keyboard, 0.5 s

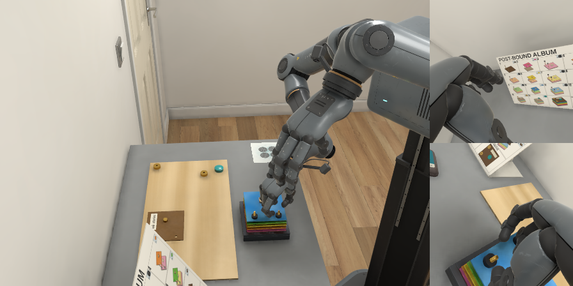R 154 912 953, 2 100 -1, -85 1 -52, 20, tips 17 21 108, 26 71 109, 6 44 74, -13 40 66. L 139 491 635, 0 100 0, 79 0 61, 96, tips 17 13 122, 29 -106 123, 6 -107 125, -18 -107 121. Base. Camera 1858, -2 58 82, 100 3 0

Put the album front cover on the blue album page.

R> a99 r33 w17 e10 x1
